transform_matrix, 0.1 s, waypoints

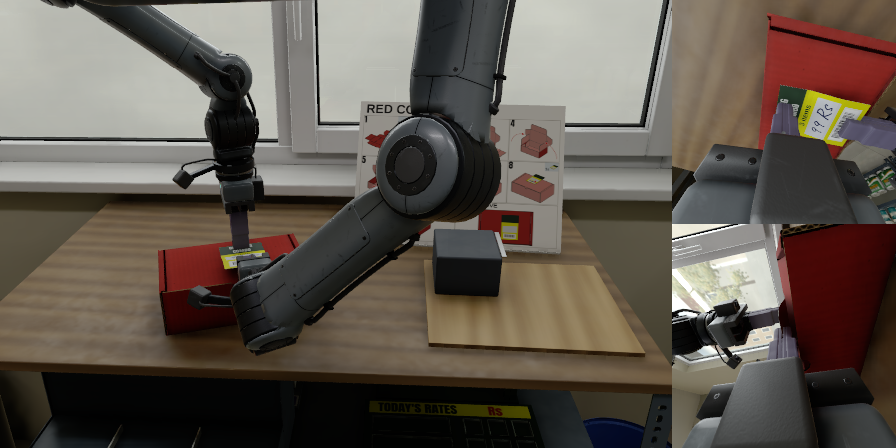R 313 -18 94, 100 2 -7, -7 0 -100, 0. L 406 -15 93, 0 -1 -100, -100 -2 0, 0. Base. Camera -593 51 561, 89 -21 -41, -24 -97 -1
right matrix: 0.024 -0.070 0.997 0.313 -1.000 -0.002 0.023 -0.018 0.001 -0.998 -0.070 0.094; gripper: 0.000
left matrix: 0.024 -1.000 -0.001 0.406 -1.000 -0.024 -0.005 -0.015 0.005 0.001 -1.000 0.093; gripper: 0.000
base: 0.000 0.000 0.000

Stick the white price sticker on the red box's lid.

right matrix: 0.026 -0.070 0.997 0.313 -1.000 -0.003 0.026 -0.018 0.001 -0.998 -0.070 0.096; gripper: 0.010
left matrix: 0.015 -1.000 0.000 0.406 -1.000 -0.015 -0.005 -0.015 0.005 0.000 -1.000 0.091
